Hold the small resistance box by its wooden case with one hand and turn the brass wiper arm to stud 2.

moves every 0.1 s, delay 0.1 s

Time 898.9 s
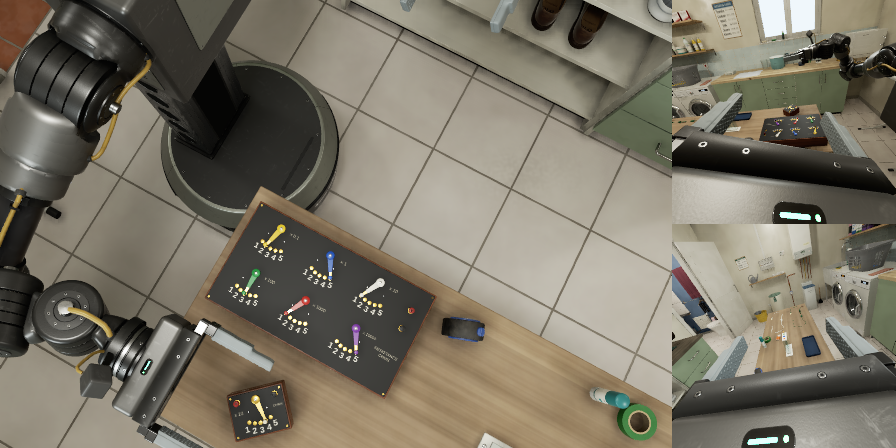C580 R476661225587507452451506413110e373698250 L536656343455507411418536544110e572685458

hold
R498506498501498502500
R496515496502496505500
R493527492504493509500
R491537490505490512500
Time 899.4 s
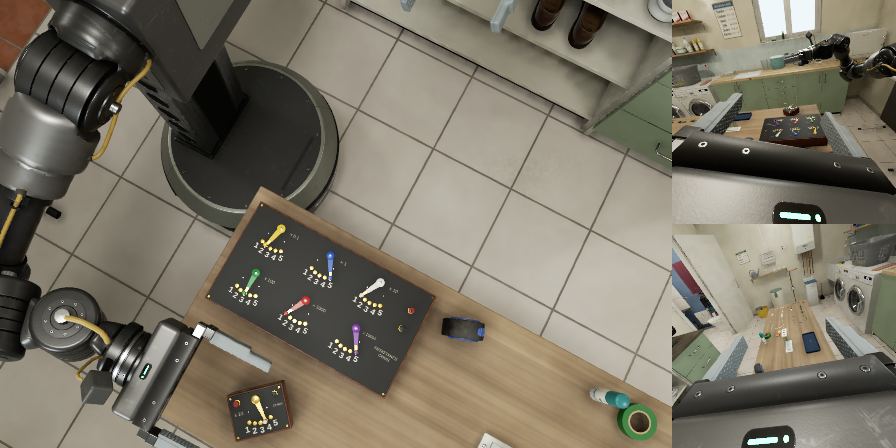C580 R475665224589513456455505411110e372701252 L536656343455507411418535544110e572685458

R489544488506488515500
R488548489505487516500
R489548490504486516500
R489549491504486517500e486485502
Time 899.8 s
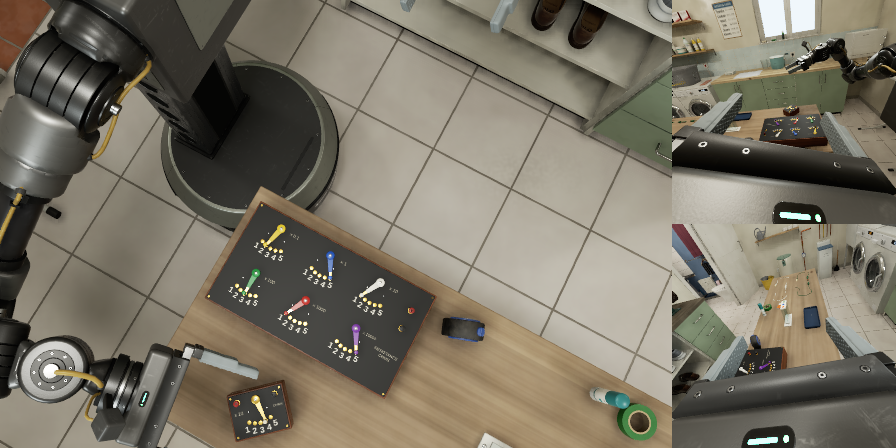C580 R471683220590533473470504405110e369703255 L536656343455507411418536544110e572685458

R489549490503487517500e484476499
R489550491503487518500
R489550491502487517500e494474492
R489549491501487517500e497470490
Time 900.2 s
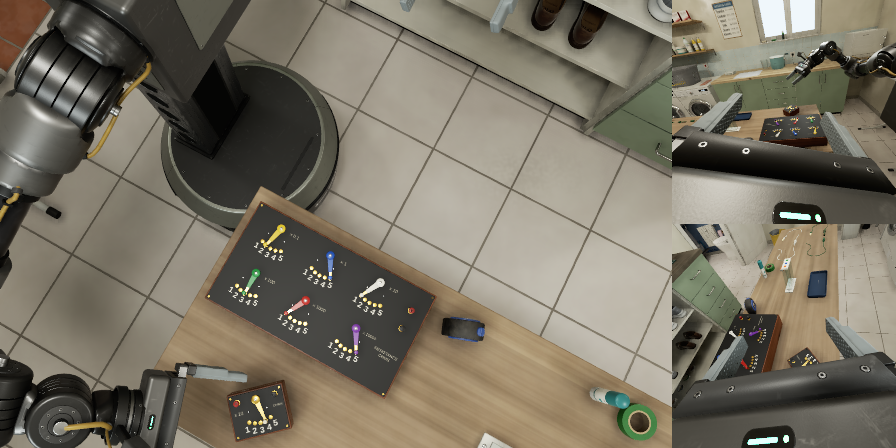C580 R467701217584553490486503401110e365694254 L536656343455507411418536544110e572685458

R489550491500487518500e500469489
R488550492499487518500e507469485
R488549492498487518500
R489550492498487518500
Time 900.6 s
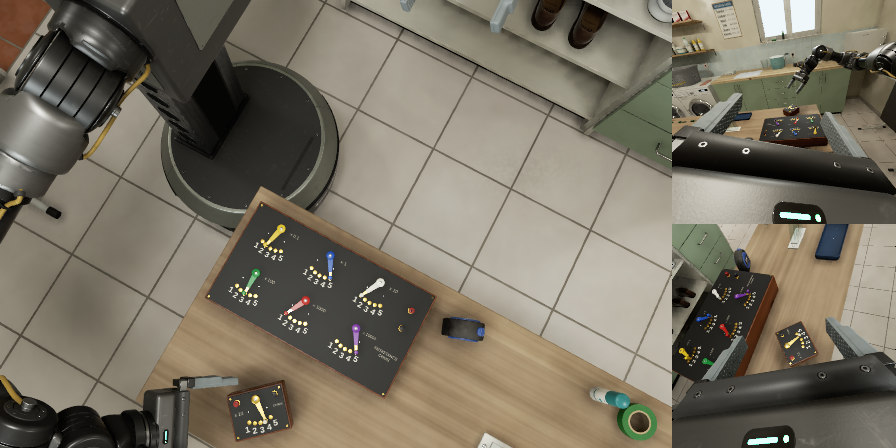C580 R463720213571571503503502400110e367683249 L536656343455507411418536544110e572685458

R490548492497487517500
R490546493497488516500
R491537494497490513500
R493529495497493510500
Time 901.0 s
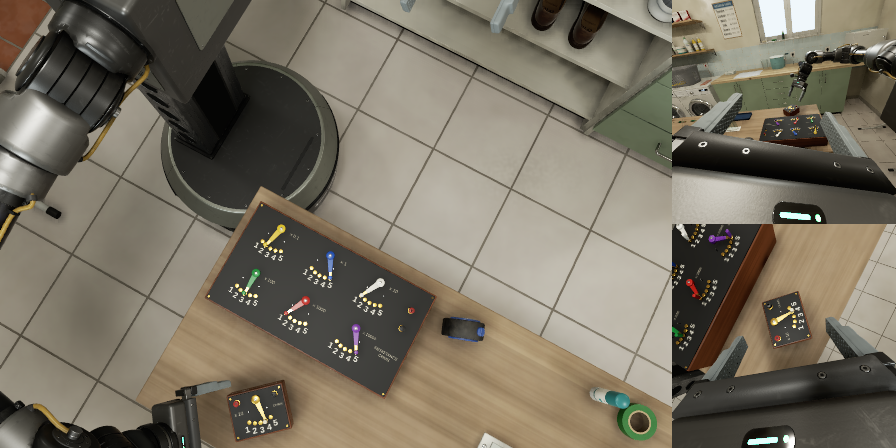C580 R459737211554584511519501402110e374672242 L536656343455507411418535544110e572685458

R495517497498496506500
R498508499499498503500
hold
hold
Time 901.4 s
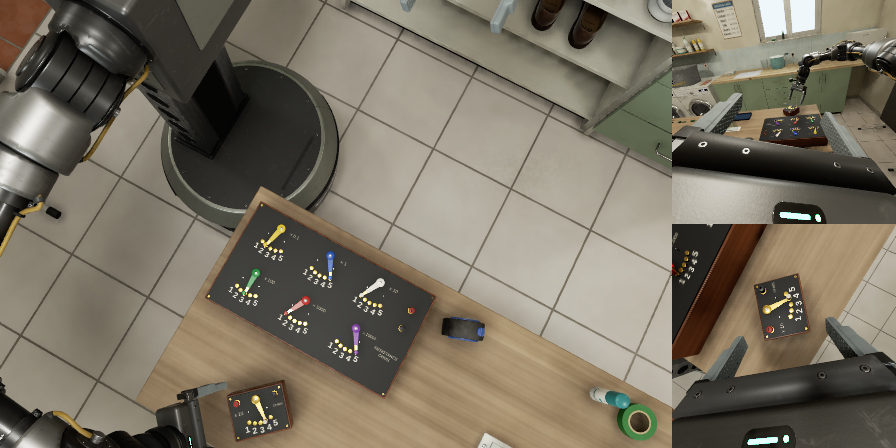C580 R458742210549587512523500403110e377668240 L536656343455507411418536544110e572685458

hold
R500501500
R501503501
R501505501
R502506501
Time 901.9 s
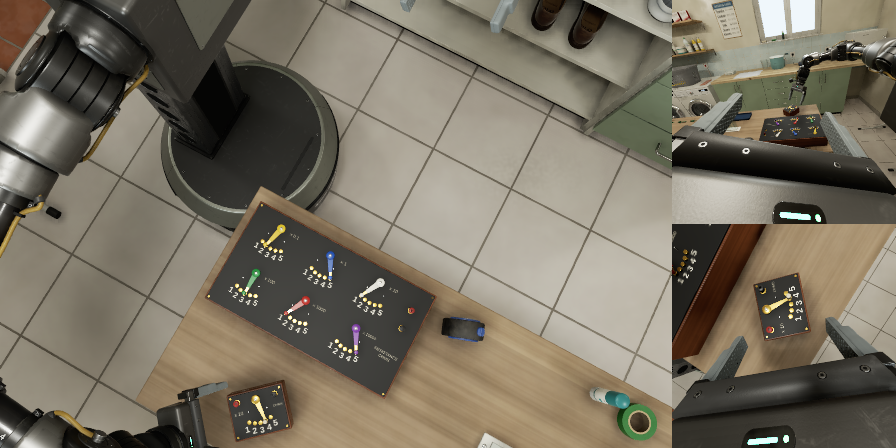C580 R458743210549587512523500403110e377668240 L536656343455507411418536544110e572685458

R502506501
R503505501499499500500
R502505501
R502505501
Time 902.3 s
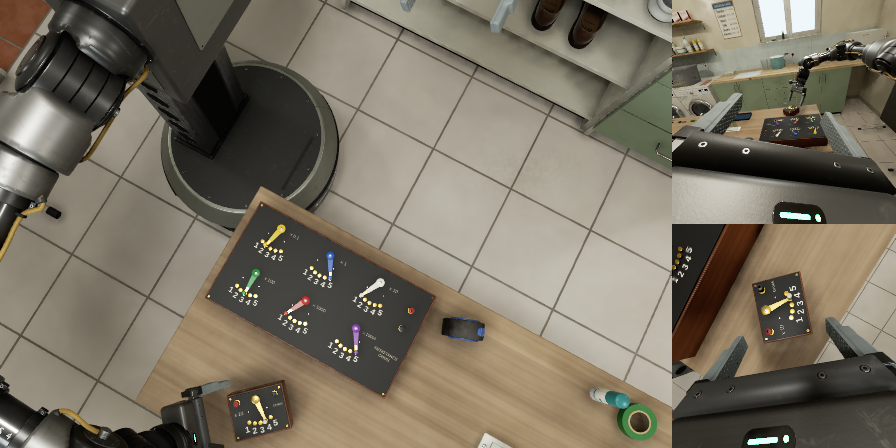C580 R459745210548587511523500403110e378667240 L536656343455507411418535544110e572685458

R501506501
R502506501
R502506501
R502505501
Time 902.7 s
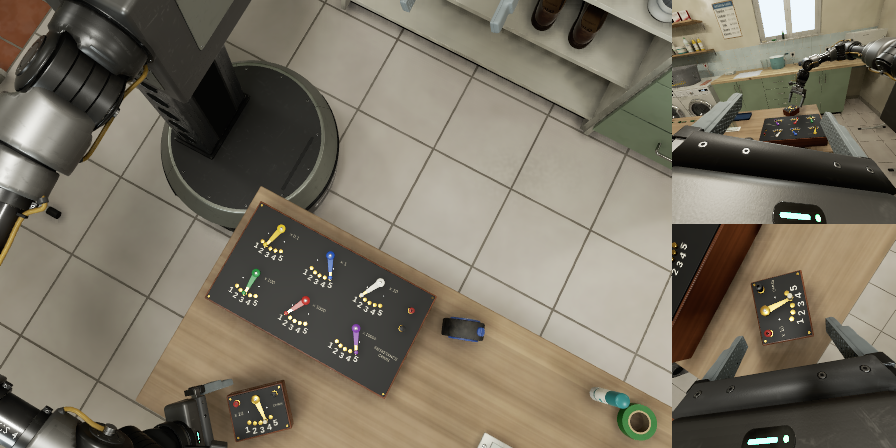C580 R460747211548587511524500403110e379666239 L536656343455507411418536544110e572685458

R502506501
R502506500
R502506500
R502506501
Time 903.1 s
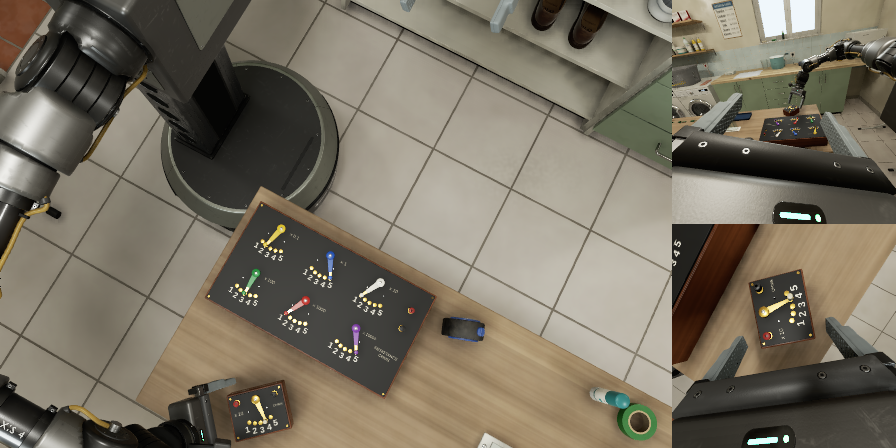C580 R461749211548587511523500403110e381665238 L536656343455507411418536544110e572685458

R502506501
R502505501
R502505500
R502505501
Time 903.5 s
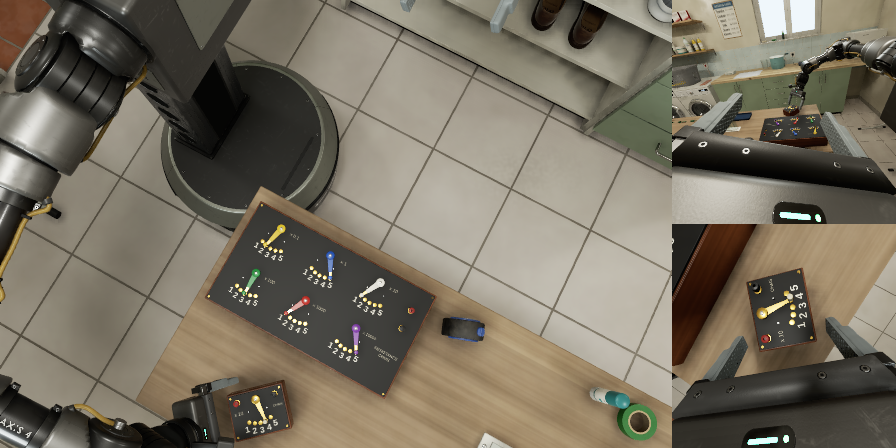C580 R461752211548587511524500403110e382664238 L536656343455507411418536544110e572685458

R502506501
R503506501
R502506501e505494499
R502505500
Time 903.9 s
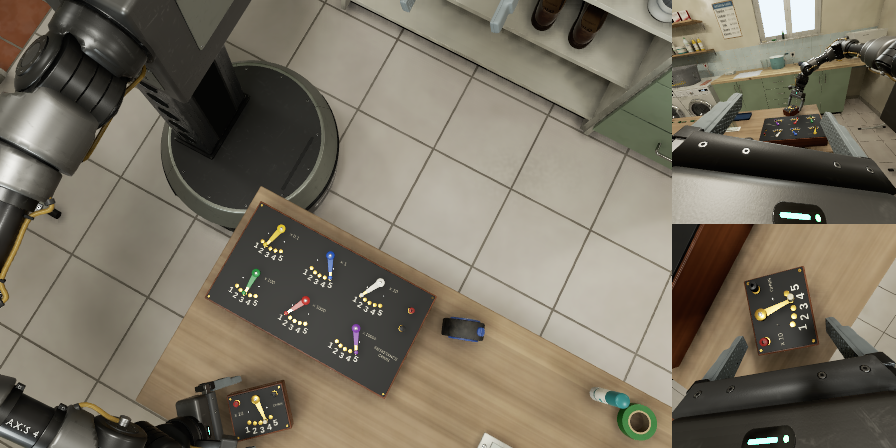C580 R462754211548587511524500403110e384663237 L536656343455507411418536544110e572685458

R502504500
R502504500
R502504501500500500460
R501503501500500500460
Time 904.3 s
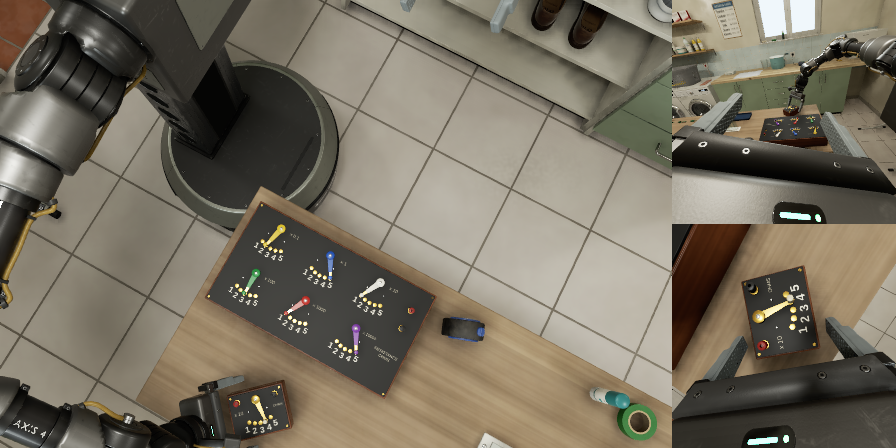C580 R463756212548587512524500403110e386661236 L536656343455507411418535544110e572685458

R500502500500500499460
R500500500500500499460
R500500500500500500460
R500500500500500500490
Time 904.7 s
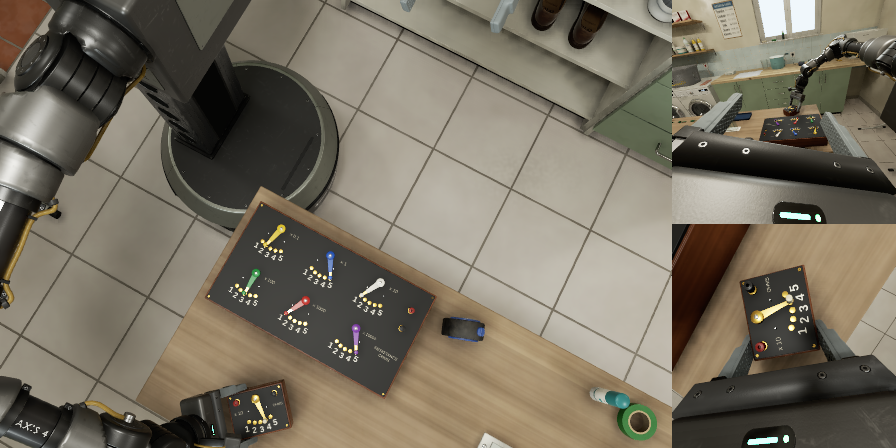C580 R463756211549587511524500403080e386661236 L536656343455507411418536544110e572685458

R500500500500500500490
R500500500500500500490
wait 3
R500489501
R501476502
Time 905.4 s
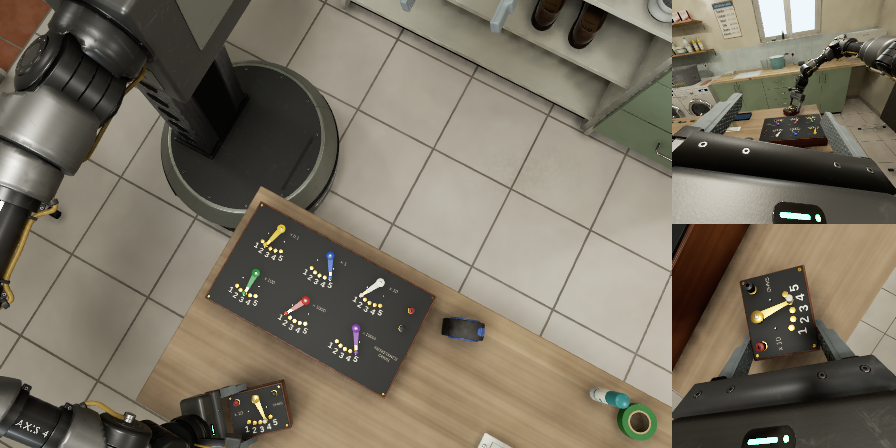C580 R463756212548587512524500403080e386661236 L536656343455507411418535544110e572685458

R504458504500499499500
R505447508500498499500
R509442515501497498500
R514444522501496498500 L499501499501500500489
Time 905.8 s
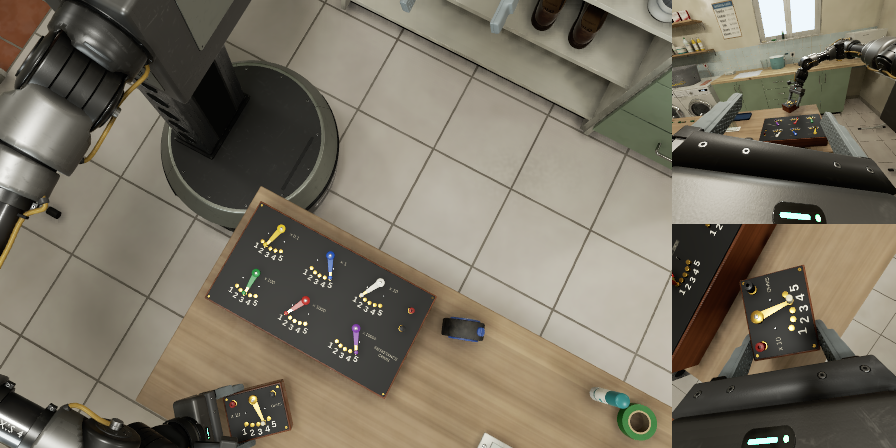C580 R465738214549586512525499403080e379666239 L536656343455507411418536544110e572685458

R520451531501496498500 L496505489504497499500
R525457538501497498500 L492510477507495499479
R529467544501497498500 L487516463512492498500
R531476547501497498500 L483522454515490498489
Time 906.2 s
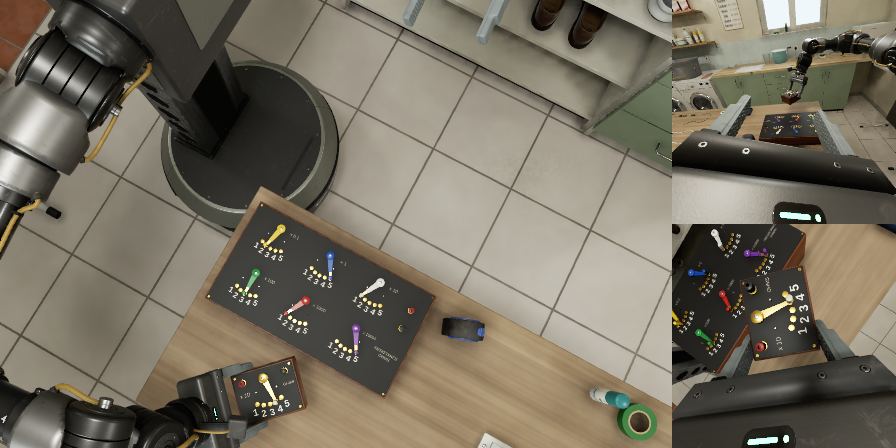C580 R473722227550585515529500404080e381662238 L534659335460515410416533543088e574682449

R532484550501496498500 L481527450517488498500
R533490552501496498500e522471494 L480530449518487498488
R534494554501497498500 L480532450519487499500
R534497554501497498500 L481533451519487499489
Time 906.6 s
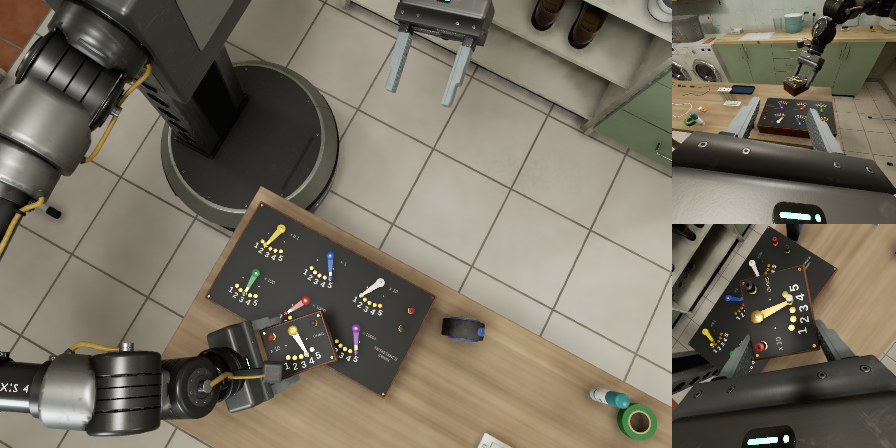C580 R486718245551584517533499406080e389650236 L526669316474536410411526536065e575672424

R534499554502497498500 L481535451519487500500
R533501553502496497500 L482536452519487501489
R532502551 L483537452519487502500
R529502546501497498500e549483499 L485538454518487503489
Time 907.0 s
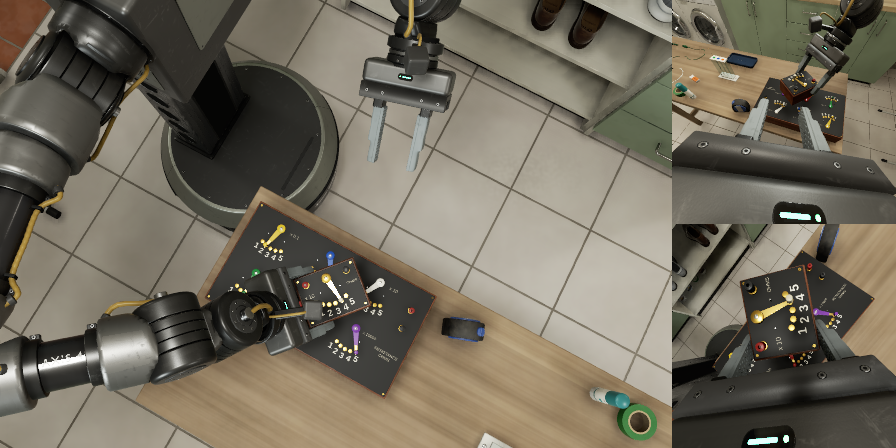C580 R498719265552583520537500407080e406638234 L519683298487557419405517527043e567661398

R523501538501498498500 L486538458517488503500
R518500529501498498500 L488537462516488503489
R510499516 L492531470513490503500
L495523478510493503500
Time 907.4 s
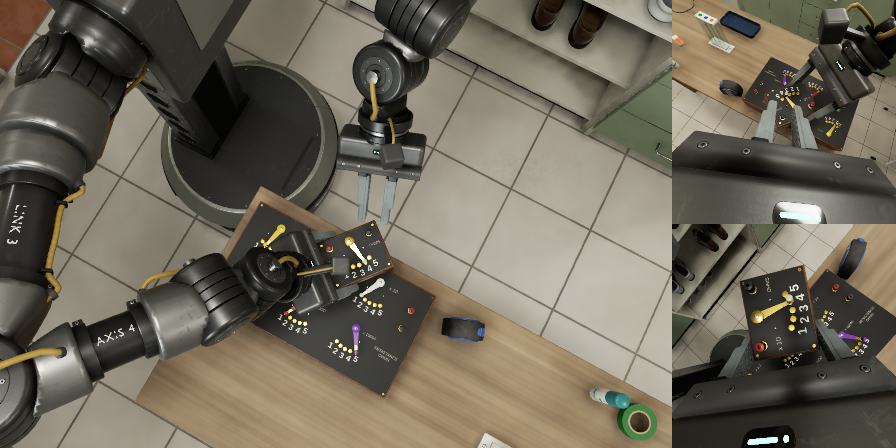C580 R506720276552582522539500408080e420635235 L514696284496572431402509516021e555658378

L498513489505496502500
L499505496
hold
hold
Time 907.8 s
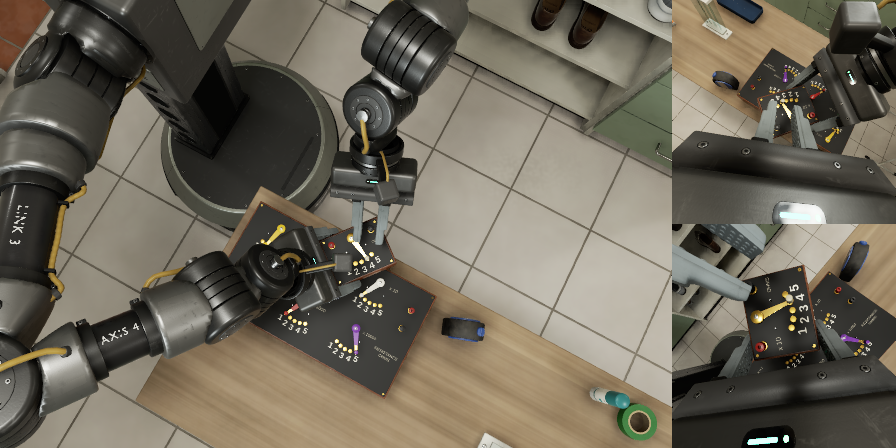C580 R506720276552582522539500408080e420635235 L514700281497575434401507513021e551658375

R500499501
L500501499
L500509495
L500517490501500500500
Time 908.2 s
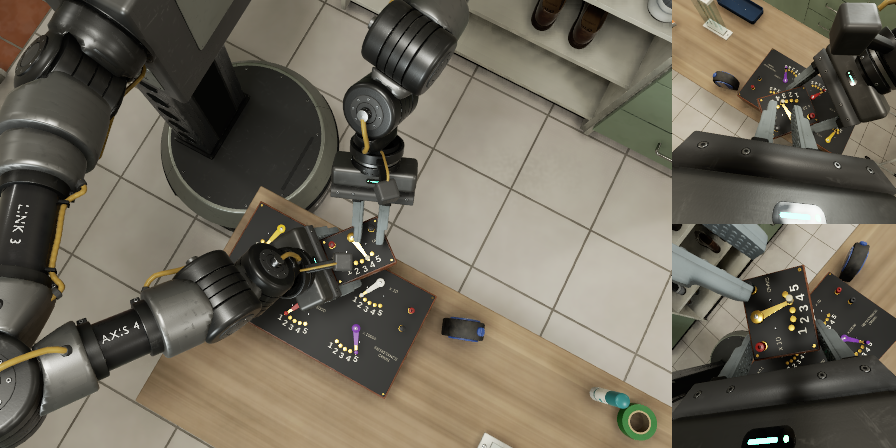C580 R506720276552582522539500408080e420635235 L514701280497575434401507513021e551659374

L500521488
L500519488
L499516490
L500512493
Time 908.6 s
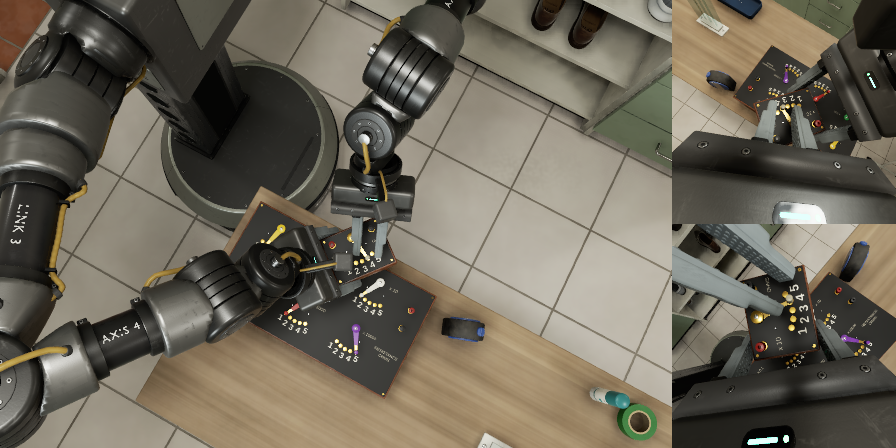C580 R506720276552582522539500408080e420635235 L514708275497576435401507513021e549663372

hold
hold
L500500500
L500500500499500500486
hold
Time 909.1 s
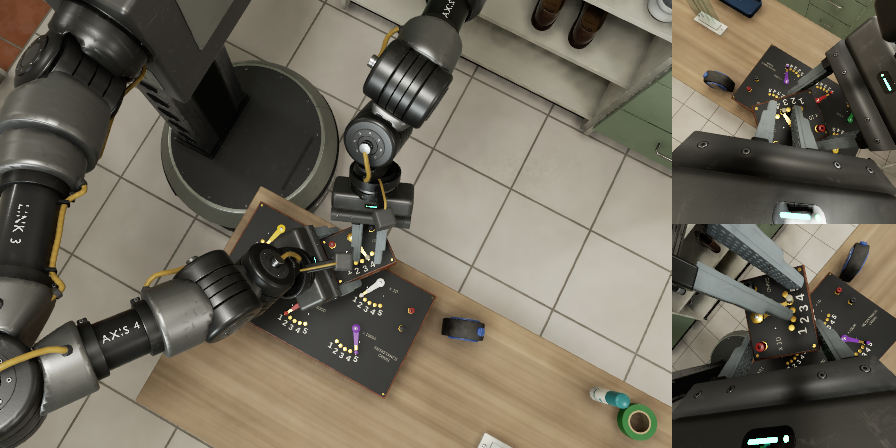C580 R506720276552582522539500408080e420635235 L514710274497576435401507513021e548664371

L500499501500500500500
hold
L500499500500500500497
hold
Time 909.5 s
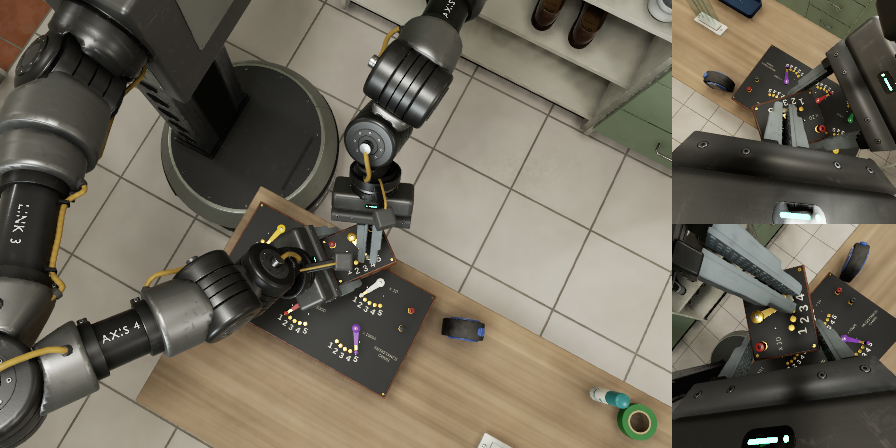C580 R506720276553582522539500408080e420635235 L514710274497576435401507513007e548664371

hold
L499500500500502500500
L497500499500505500500
L496500498500508501500
L495500498501509501500
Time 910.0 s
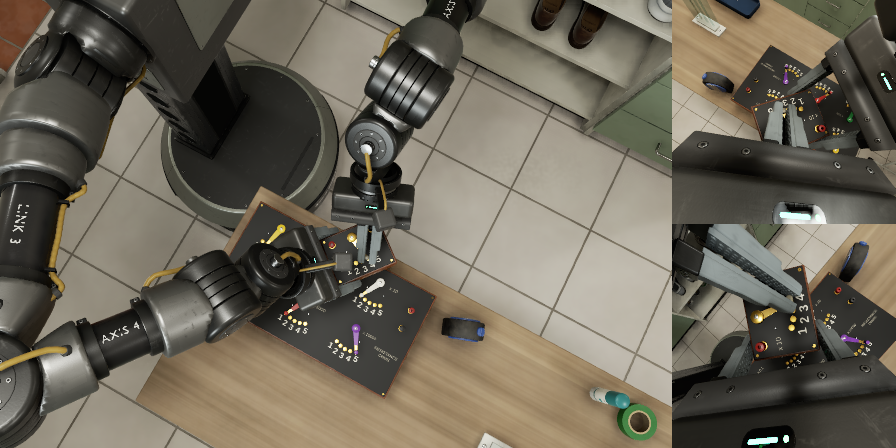C580 R506720276553582522538500408080e419635235 L514710274494576435402507516006e549664372

L495500498501510501500
L494500498501511500500
L493500498500511500500
L493500498500510501500
